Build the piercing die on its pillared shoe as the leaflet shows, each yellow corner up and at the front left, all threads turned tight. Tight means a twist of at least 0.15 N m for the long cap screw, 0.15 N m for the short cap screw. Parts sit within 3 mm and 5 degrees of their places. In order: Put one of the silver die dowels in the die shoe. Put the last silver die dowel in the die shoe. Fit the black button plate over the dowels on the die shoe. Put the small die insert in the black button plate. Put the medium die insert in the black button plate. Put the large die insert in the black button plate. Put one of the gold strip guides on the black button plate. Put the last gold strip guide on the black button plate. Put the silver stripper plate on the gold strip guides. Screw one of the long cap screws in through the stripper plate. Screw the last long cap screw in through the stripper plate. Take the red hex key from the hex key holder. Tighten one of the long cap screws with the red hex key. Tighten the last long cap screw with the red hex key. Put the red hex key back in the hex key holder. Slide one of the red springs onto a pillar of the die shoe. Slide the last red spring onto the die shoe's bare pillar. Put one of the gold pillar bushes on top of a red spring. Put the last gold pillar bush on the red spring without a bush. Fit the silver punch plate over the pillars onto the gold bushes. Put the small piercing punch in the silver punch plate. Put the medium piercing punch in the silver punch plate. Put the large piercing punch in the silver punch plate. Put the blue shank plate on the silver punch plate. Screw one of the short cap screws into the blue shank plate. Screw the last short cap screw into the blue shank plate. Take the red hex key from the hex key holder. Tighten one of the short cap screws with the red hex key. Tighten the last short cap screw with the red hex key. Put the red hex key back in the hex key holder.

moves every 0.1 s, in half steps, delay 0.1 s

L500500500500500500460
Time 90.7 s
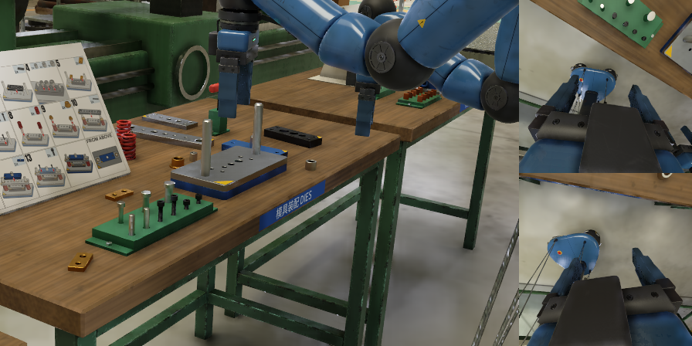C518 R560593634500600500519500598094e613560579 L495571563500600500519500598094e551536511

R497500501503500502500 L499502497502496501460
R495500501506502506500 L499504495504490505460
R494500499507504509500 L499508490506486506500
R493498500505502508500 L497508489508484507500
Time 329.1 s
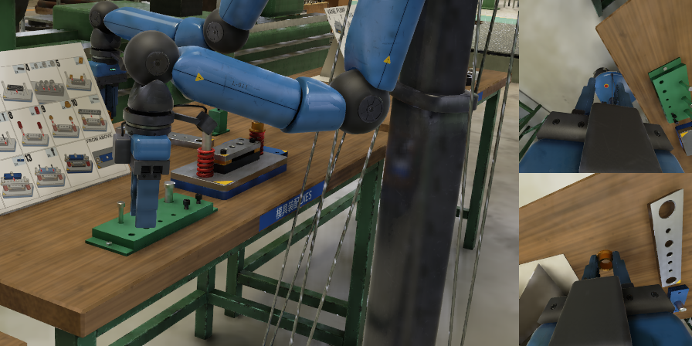C518 R417612697499600500559500580027e489553660 L465602510497600499470500596037e542559536

R581472418501486498500
R582472416499486497500
R581474418498486499500
R575476424498486499500 L500500500
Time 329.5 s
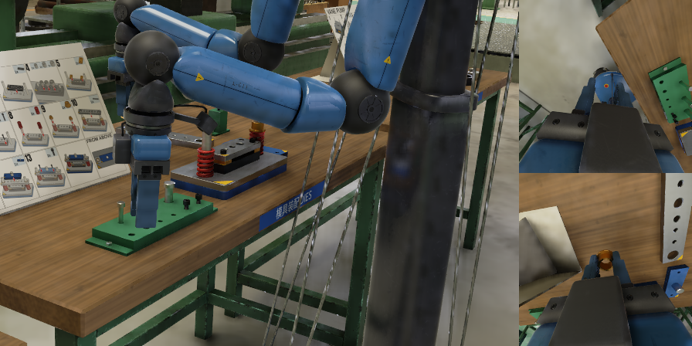C518 R435605679499600501551500586027e508559648 L465602510497600499470500596037e542559536

R568480431498486499500
R553488445498490499500
R539494461498494499500
R523498476498496499500
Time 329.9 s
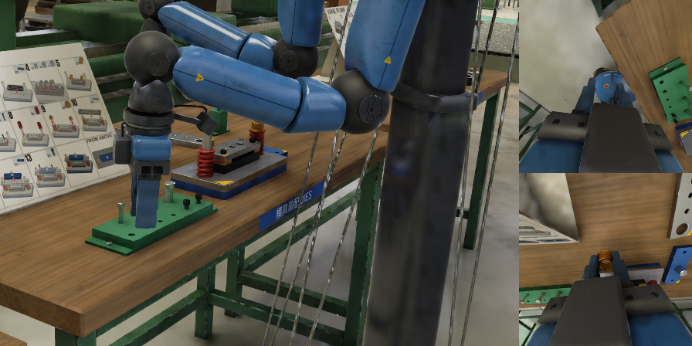C518 R449600665499600500542500591027e524560642 L466602510497600499470500596037e542559536

R510500487
R503500495
hold
hold
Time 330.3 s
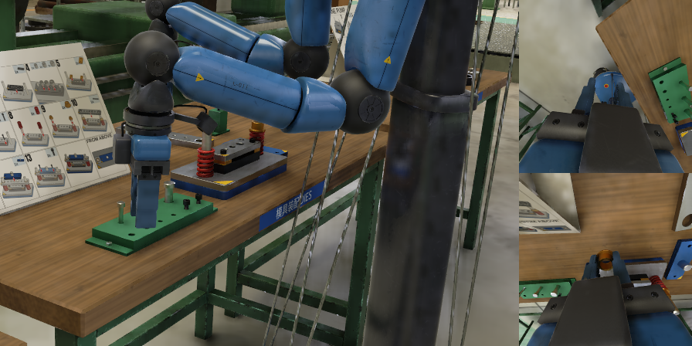C518 R453600661500600500541500591027e528560641 L465602510497600499470500596037e542559536

R500494500 L502496501
R500482500e500482500 L502482501e500482500
R500468500e500466500 L500468500e500466500
R502464501e500462500 L498464499e500462500
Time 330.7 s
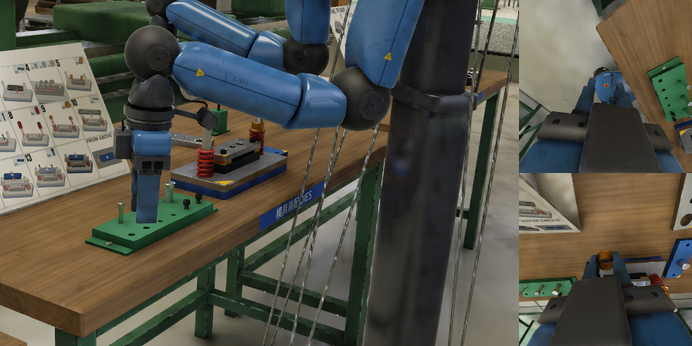C518 R452597661500600500541501591027e528559641 L465599510497600499470500596037e542557536

R502472501e500472500 L500474500e500472500
Re500486500 L500486500e500486500
hold
hold
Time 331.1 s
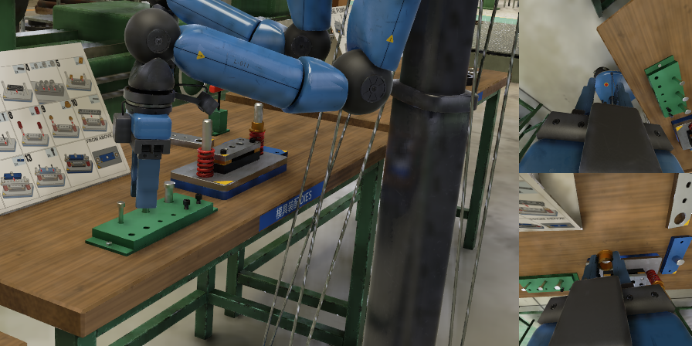C518 R453593661500600499541501591027e528553641 L465594510497600499470500596037e542551536

hold
hold
B501500503
B503501509
B505502512
